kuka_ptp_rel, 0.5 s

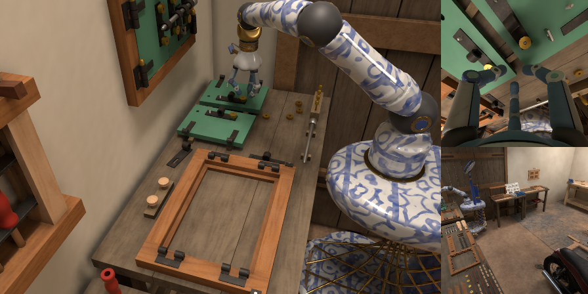R joints -18 47 -62 89 45 72 106, 530 -175 906, 0 3 -100, -93 -37 -1, 32, tips 0 -24 147, 21 12 146, -20 12 147. Torso joints 464. Base. Camera 275 882 1557, 24 -73 -64, -95 -30 -1

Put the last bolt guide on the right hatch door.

PTP_REL {A1 -4.84, A2 -11.34, A3 6.22, A4 11.47, A5 -7.45, A6 -7.02, A7 -34.58}
GRIP(31.8)
SET_torso({t1 -1.5})
